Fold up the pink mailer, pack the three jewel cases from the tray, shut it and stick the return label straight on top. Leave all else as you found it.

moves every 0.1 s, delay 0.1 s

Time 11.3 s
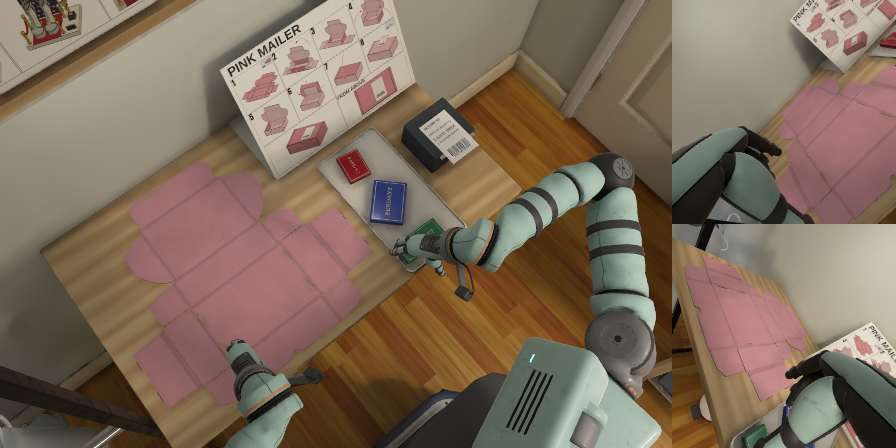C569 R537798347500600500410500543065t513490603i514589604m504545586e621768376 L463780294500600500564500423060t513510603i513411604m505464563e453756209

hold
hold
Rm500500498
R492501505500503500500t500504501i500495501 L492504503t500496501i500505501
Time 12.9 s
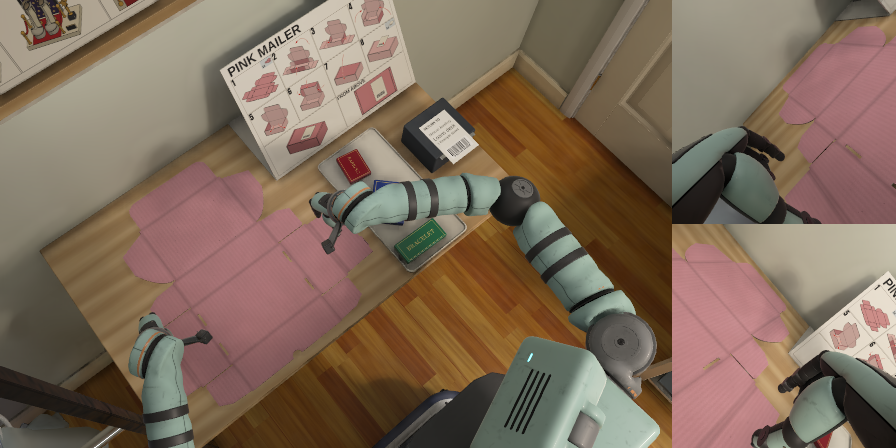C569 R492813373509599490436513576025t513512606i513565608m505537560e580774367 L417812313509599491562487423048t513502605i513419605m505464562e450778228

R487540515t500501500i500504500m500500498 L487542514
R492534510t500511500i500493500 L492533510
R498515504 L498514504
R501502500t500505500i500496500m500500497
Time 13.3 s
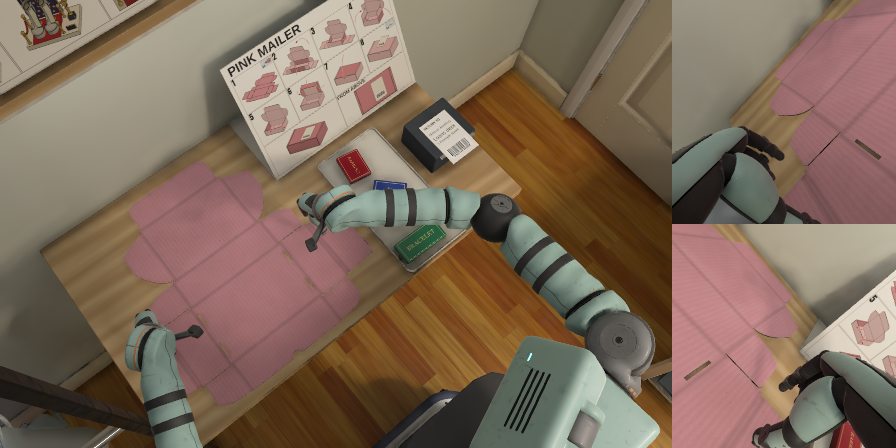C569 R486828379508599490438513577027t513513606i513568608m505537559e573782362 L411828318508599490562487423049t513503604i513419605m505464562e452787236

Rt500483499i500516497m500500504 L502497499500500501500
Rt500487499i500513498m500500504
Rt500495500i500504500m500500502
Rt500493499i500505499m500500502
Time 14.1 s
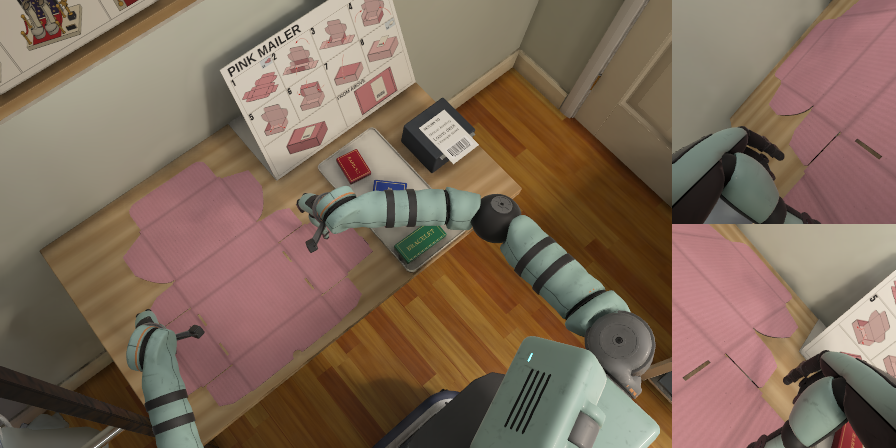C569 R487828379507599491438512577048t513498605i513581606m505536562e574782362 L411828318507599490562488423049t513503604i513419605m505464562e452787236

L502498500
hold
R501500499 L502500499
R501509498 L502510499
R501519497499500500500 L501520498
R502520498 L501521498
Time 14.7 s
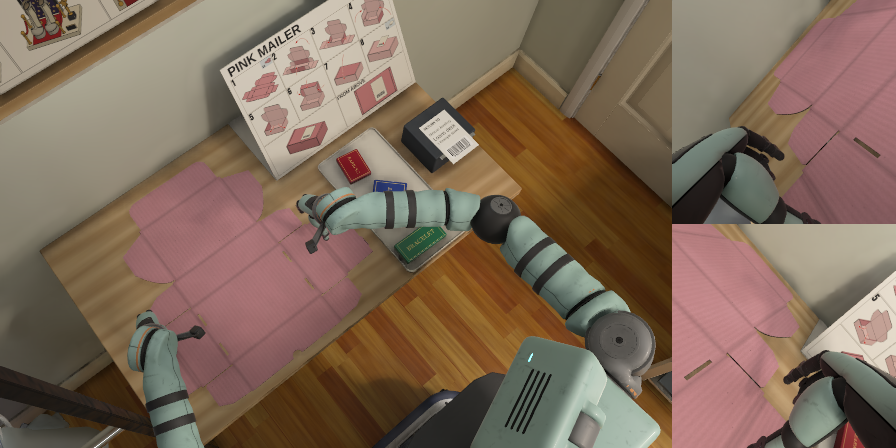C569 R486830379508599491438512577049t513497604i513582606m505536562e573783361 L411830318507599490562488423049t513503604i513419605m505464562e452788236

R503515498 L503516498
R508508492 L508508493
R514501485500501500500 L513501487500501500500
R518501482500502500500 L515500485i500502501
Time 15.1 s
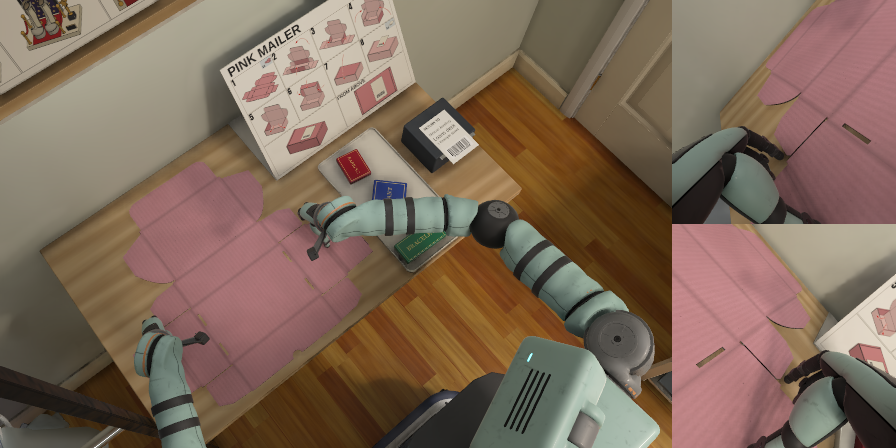C569 R487837377507599490438512577051t513497604i513584605m505536562e574787361 L412837316507599491562488423050t513503604i513417605m505464562e453792234

R520500481i500496501 L515500486500502499500i500503501
R520500481499502499500 L515500486499503499500
R521500481499503499500i500495501 L516500486i501505501
R521500480499502499500 L517500486499502499500i501506502
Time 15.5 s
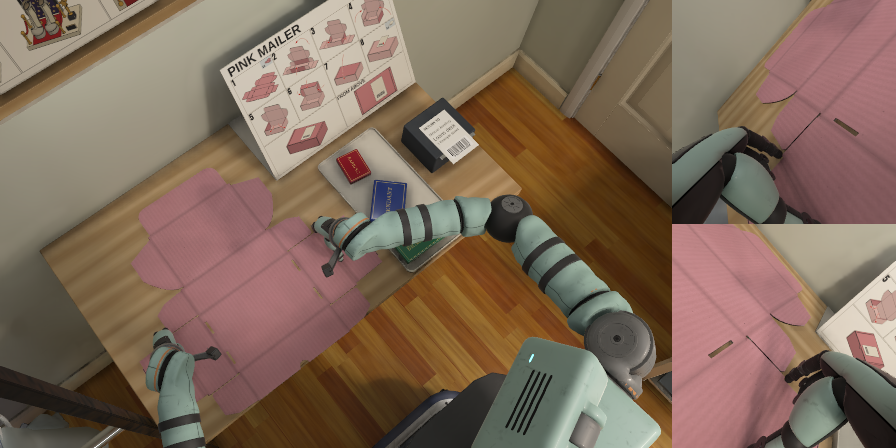C569 R495837369506599491440511579051t513497604i513584605m505536562e581789365 L418837310507599491560489421051t513503604i512415604m505464562e452792225

R521500479499502499500i500494501 L517500486499503499500i501507502
R521501480499503499500 L516500486499503499500
R521501480i500495501 L516501486499502499500i501507501
R521501480499502498500i500494501 L516501486499502499500
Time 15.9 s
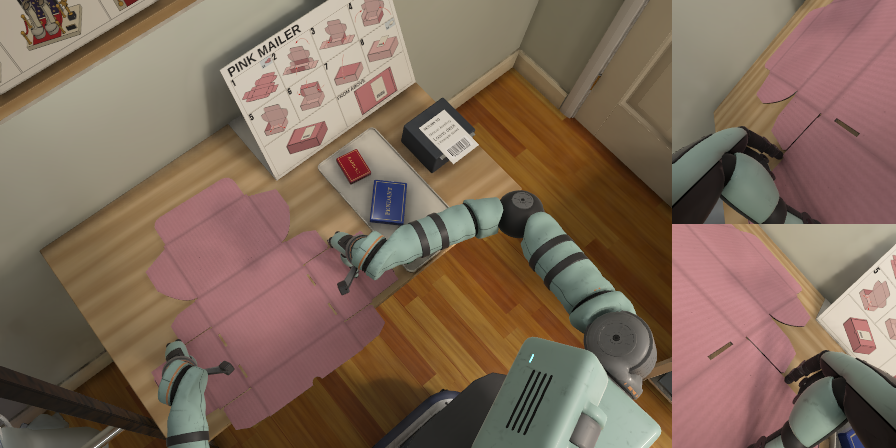C569 R504837360505599491443511581050t513497604i512583605m505536562e587790367 L425837304506599491557489419050t513503604i512417605m505464562e452791217

R521501479498503498500 L516501486499503499500i501507501
R521501480498503499500 L516501486499503499500
R519501481499502499500 L516501487i501506501
R513501488i501494501 L510501491498501499500
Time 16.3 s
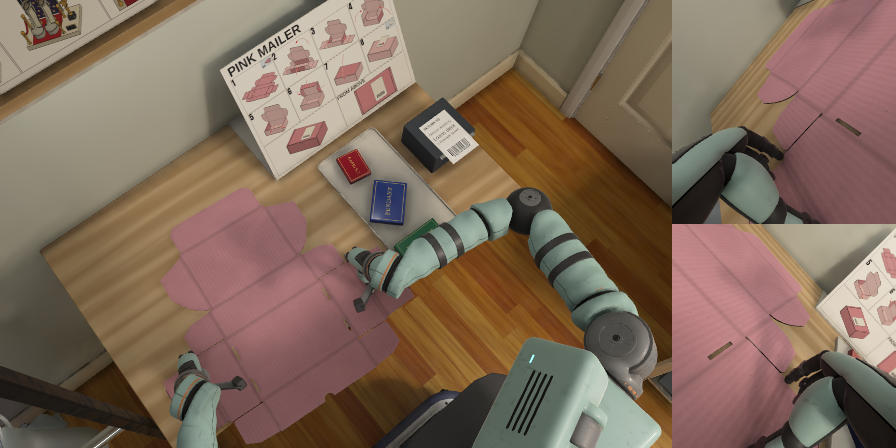C569 R512837352505599491446511583050t513497604i512583605m505536562e591790369 L431837299506599491554490417050t513503604i512418605m505464562e453789210

Ri501493501
R502501499 L502501499
Li501506502
R501499500499499499500t500501499i500494498 L501499500499501499500t500499499i501505499
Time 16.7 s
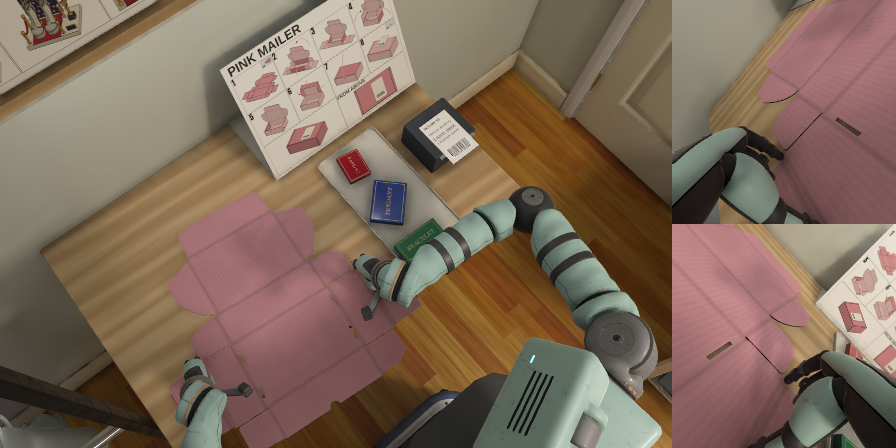C569 R515837349505599491447511584050t513497604i513582605m505536562e591789369 L433837297506599491554489416050t513503604i512418605m505464562e453788208

R499488505501494500500t500506495i500490490 L497489505501507501500t500495495i501509490
R496478511505489501500t500511488i500489486 L493478510503512504500t500489488i500511486
R494484513507486501500t500511487i501492489 L493482512504514507500t500489487i500508488
R493495512508485500500t500510490i501492495 L495495512503516508500t500490490i501509494
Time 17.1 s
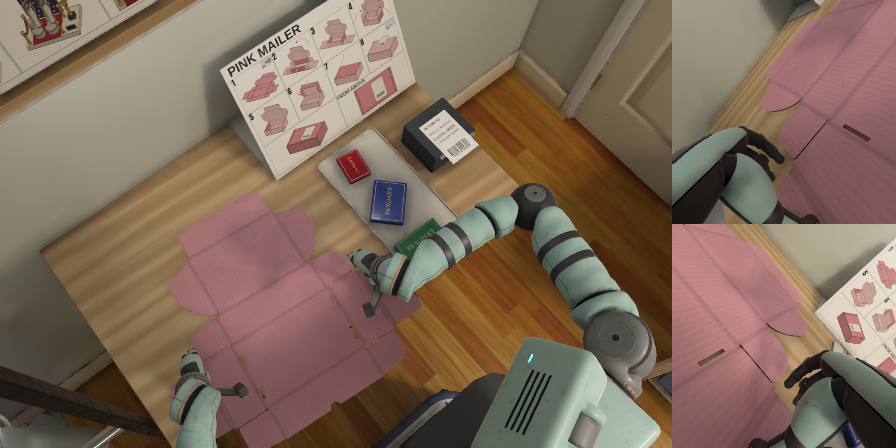C569 R514833351506600495439508579037t513504600i513570596m505536562e592787370 L431833299502600493545492411038t513497600i513429597m505464562e453787208

R492501511509484499500t500509496i500497499 L496501512503516508500t500490496i501508499
R492502510509484499500t500504499i500495500 L495502513504515508500t500496499i501504500
R492502510509484500500t500504500 L495502512504515509500t500496500i500503500
R493502510509484500500 L496501512503516509500
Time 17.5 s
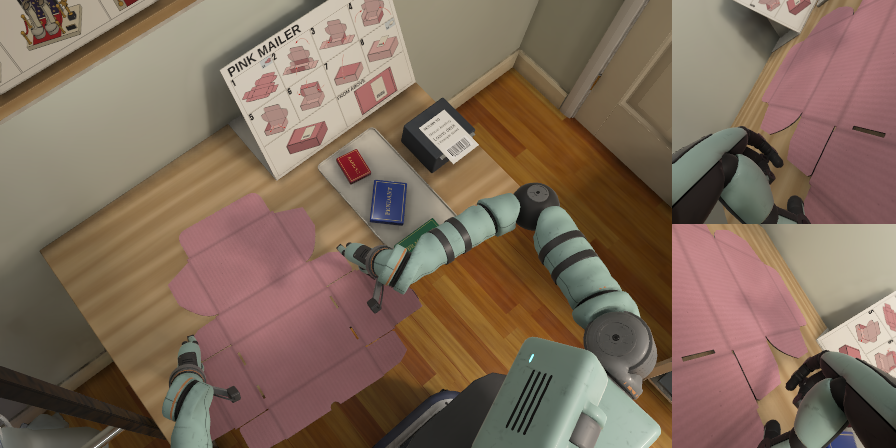C569 R510833357507599509422499562023t513515591i513564591m505536562e593788370 L428833305489599499523501403022t513485591i514438592m505464562e453790211

R494502511509485500500 L496501512503516509500i500501500
R493502511509485500500t500502500i500499500 L496502512503515509500t500498500
R493502510509484500500t500498500 L495502512503515509500t500501499i500502499
R494502510508485500500t501502499i501495499m500500499 L495501511504515508500t500498499i500505499m500500498
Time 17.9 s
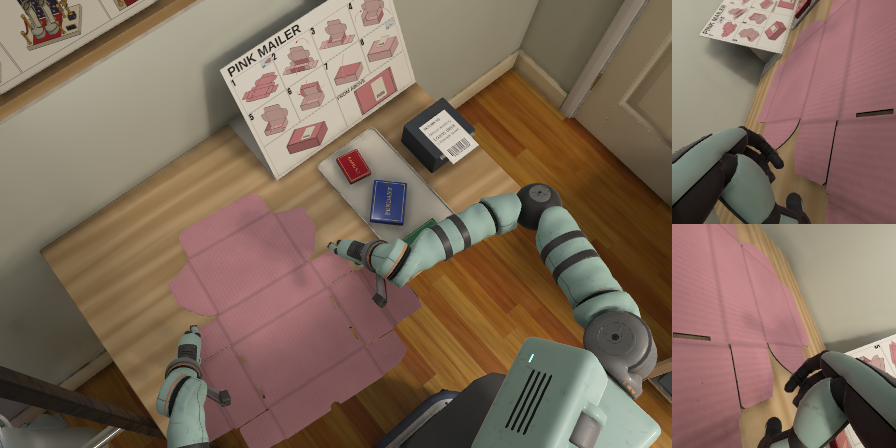C569 R506834362503597524409493541019t513517591i514561592m505536562e595789371 L425834311476597508498507400019t513483591i514439592m505464562e454794214

R497501506505491500500t501500500i500499500m500501500 L498500507503509505500t501499500i500499500m499500500
Rt500502500i500501500m500500501 Li500498500m500500501
Rm500500501 Lm500500501
Li500499500
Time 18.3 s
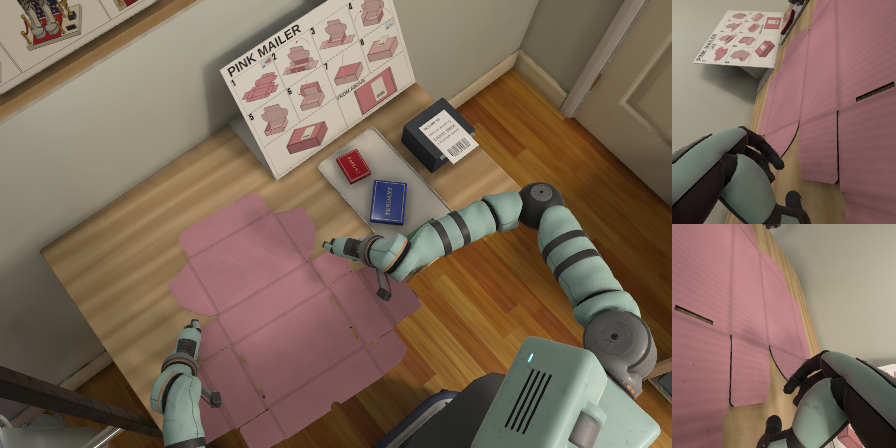C569 R503835365500595532404491527018t514518591i514559591m505537562e596789371 L423835315471595515484510402017t514482590i514440591m505464562e454796216

hold
hold
R500505500 L502505500
R499511500 L502511501499500500500
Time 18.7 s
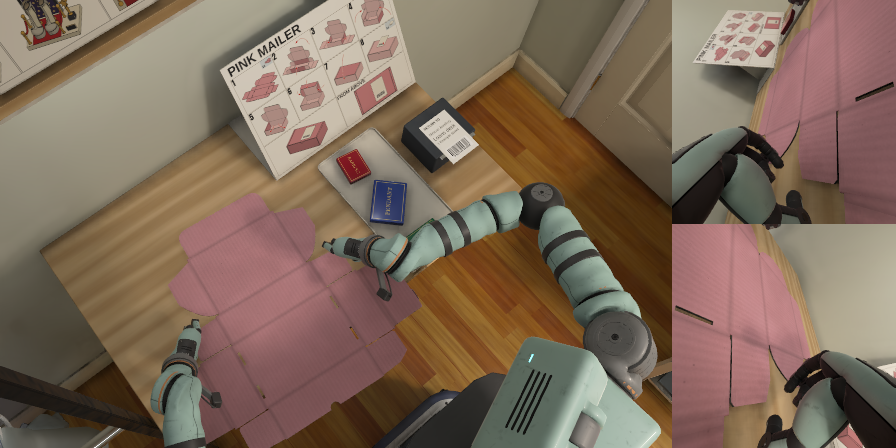C569 R503835365500595532404490527017t514519591i514561591m505537563e596789371 L423835314471594515484510402017t514482591i514439591m505464562e454796216

R499513499 L502513501
R499512498500500501500 L503511501
R496507496 L507506503
R493500494 L510500505
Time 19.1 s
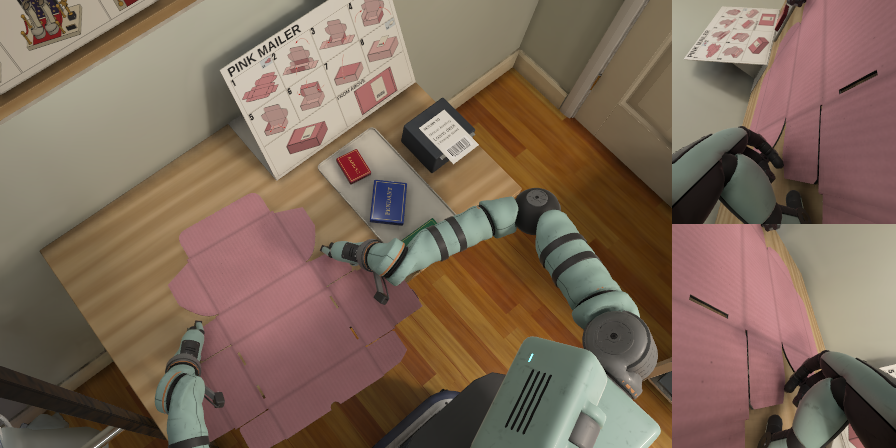C569 R502841365499595532404490527017t513519590i514561591m505537563e595793370 L424841315471595514484510402017t514482590i514439591m505464562e455799217

R494494496t501499500e491495499 L509494505
R497487498 L505487503t500501500
R495481496t502500499 L507481504
R491478492t503501499 L513477507
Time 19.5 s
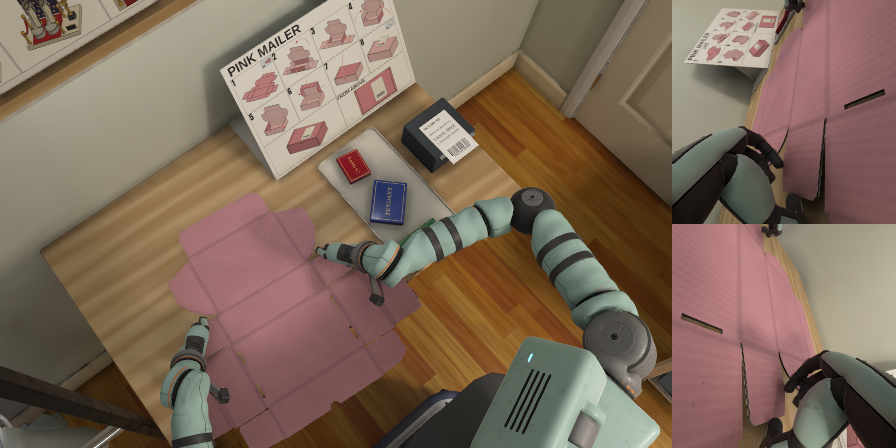C569 R500838364499595532404490527019t512517591i514561591m505537563e593791369 L426838317471595514484509402019t512483591i514439591m505464562e455798218

R481477485497499501500 L523476513500501496500t503498499
R471478480493499502500t507503498 L532479519499502492500t506497498
R462489475489498503500 L539491525499502489500t510495498
R456505474486497504500t513506498 L541507529498503485500t515495498
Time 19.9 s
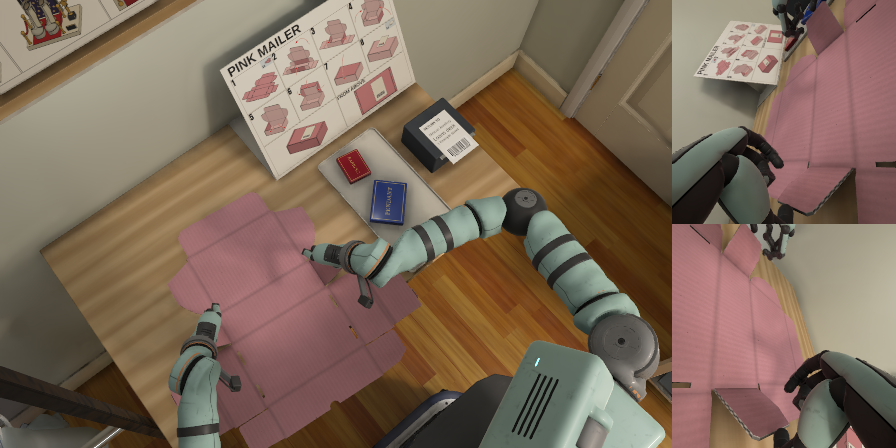C569 R491827357497596527404490526020t502516590i514561591m505537563e585786368 L437826322477596514482510402020t502484589i514439591m505464562e453794222

R458525478484497505500t515503500 L535527528497503483500t517497500
R463534484485497505500t513500501 L526534525498503483500t512501501
R478522487490498504500t507500500 L520521514499502489500t506500501
R494513489496499504500t504499501 L516512503500501496500t503501502
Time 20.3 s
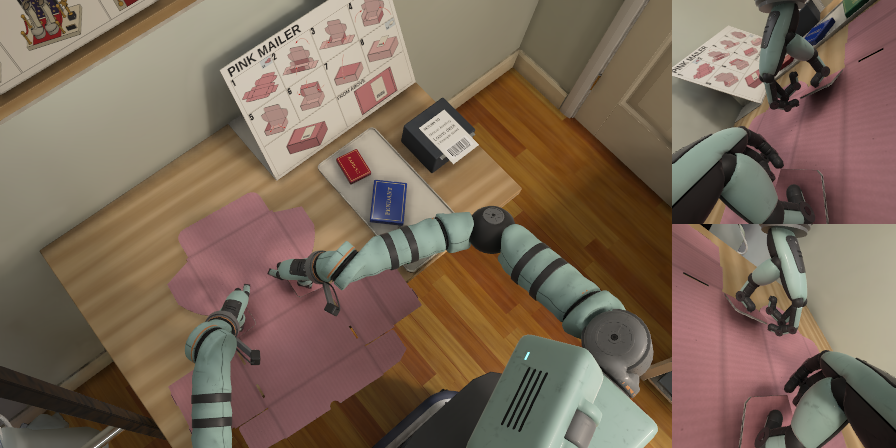C569 R474837348492600504403492524015t518521588i514561591m505537563e574792360 L451837333501600509480509402016t519480588i514439591m505464562e455799233

R502506493t501498502 L511504498t502502502
Rt501497503 L505502499t501502502
Rt500497503 L500503501t500503502
Rt499496503 Lt499503502
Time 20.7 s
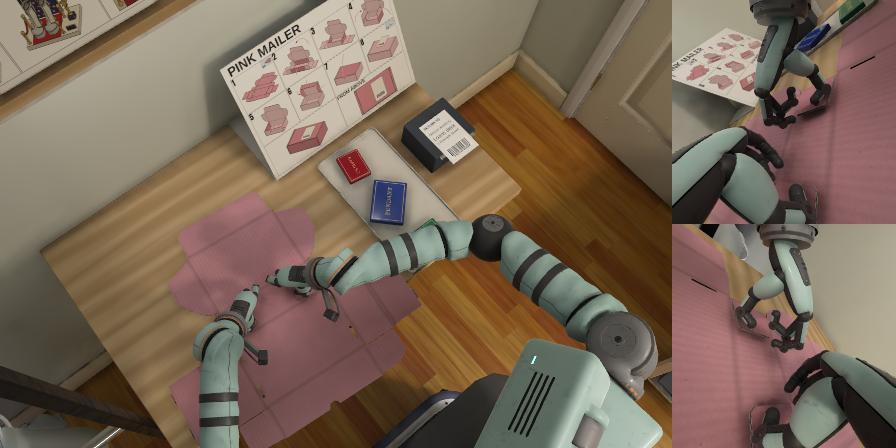C569 R473839346489599503403489523015t520520589i514561591m505537563e573795357 L454839333502599510480510403016t520480589i514439591m505464562e456801235

Rt498496503 Lt496503502
Rt497496503 Lt495503503
R502500502t495493503i499503500 L498500499t496506503i500497500
R510483507t494487503i499507500e509489510 L489483493t494510502i499493500
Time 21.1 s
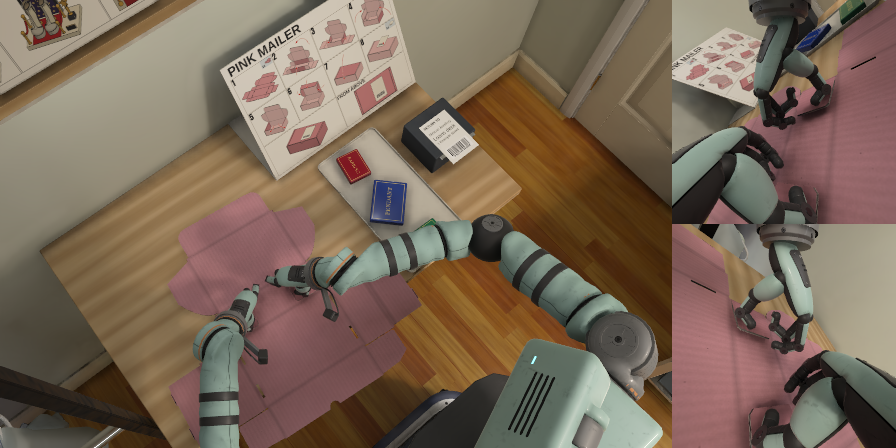C569 R473839346489599502403489524016t519520590i514561591m505537563e572795357 L454839333502600509480510403017t518481590i514439591m505464562e456801235

R521466510t494486502 L482466485t494512501
R534463505t494491499 L483463474501500500500t495507500
R543471497t498500498 L487470462t499500499
R548483488500501501500t501504498 L493482453501499500500
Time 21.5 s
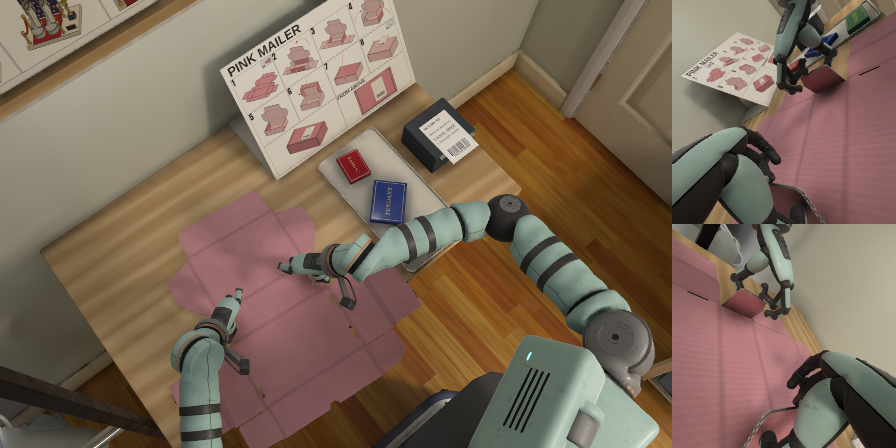C569 R484827348489599503404488524033t511506592i513567591m505537563e580789364 L447827325502599510480510403032t511492591i513432591m505464562e453794229

R550493482500503502500t502505499 L497494448503497499500
R550501480501506504500 L497502446506494499500
R551506480503509507500 L496506446509491498500t501499500e516496437
R550510478503509509500 L499509447510491498500e522496439
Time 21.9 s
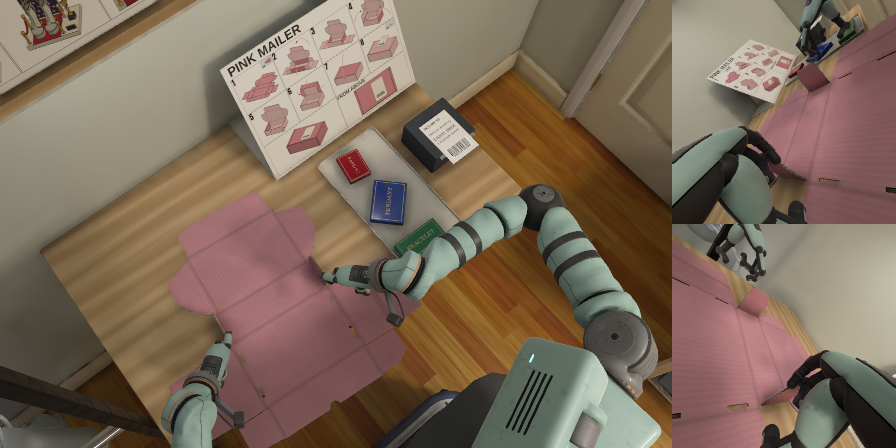C569 R505825341483598506406482530028t513511591i513567591m505537563e596790371 L445825302502598518487518402029t513490591i513432591m505464562e454789204

R548512476503508510500 L503512448510492499500e527496442
R543517472504506510500 L510517451510495499500
R536520470504503509500e520536485 L515520456510498499500
R521512480503501505500 L510513473
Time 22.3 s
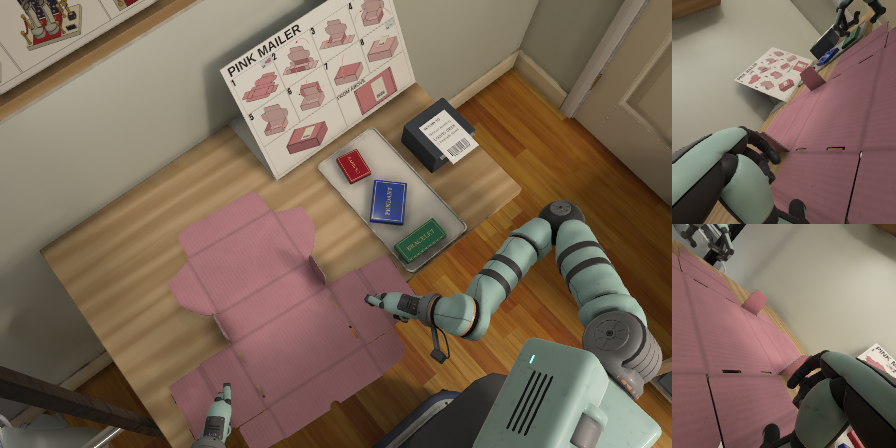C569 R524832330468594513414466538028t513511591i513568591m505537563e610804368 L447831281501594534497534406028t513489591i513432591m505464562e466788178

R507504493501500502500 L503504490502500500500
hold
hold
L501499500
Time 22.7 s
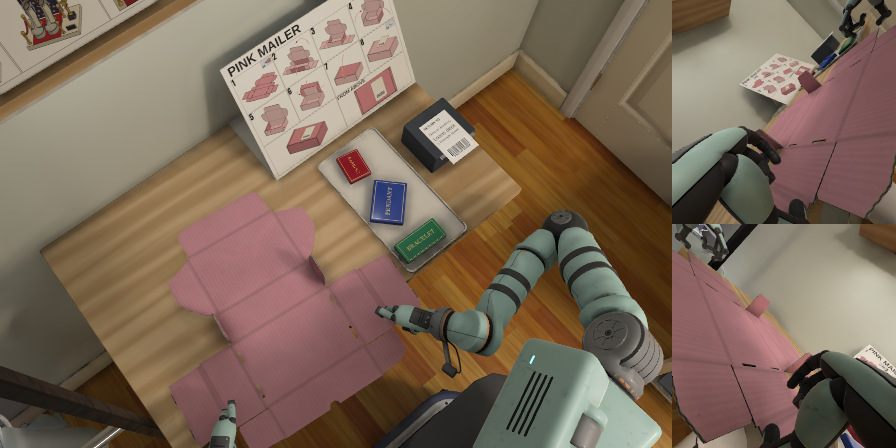C569 R527834326465592515415462537028t513511591i513568591m505537563e613809366 L448834276501593538497538407028t513489591i513432591m505464562e473793172

hold
R502498498
hold
hold
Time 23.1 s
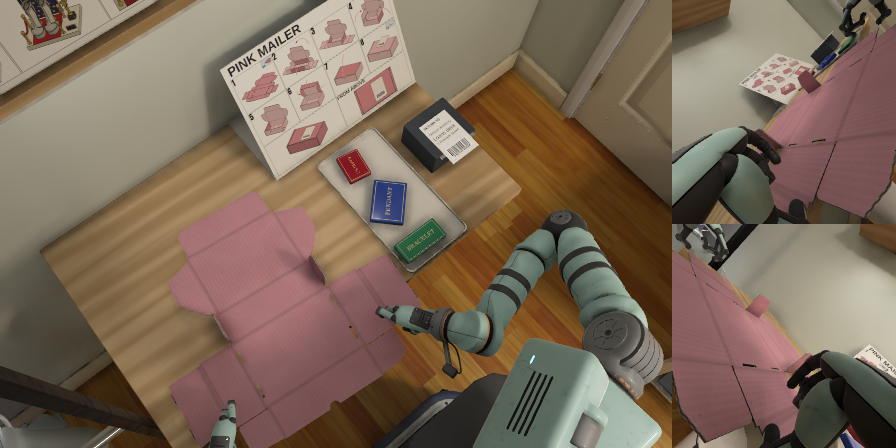C569 R527834326465593515415462537028t513511591i513568591m505537563e613810366 L448834276501593537497537407028t513489591i513432591m505464562e473793172

hold
R501516501502500504500 L502516500505500500500
R498531500503500507500 L504531501508500500500
R490522493501500503500e495513491 L512521507503500500500
R484505489498500496500e476506494 L518505512495500500500
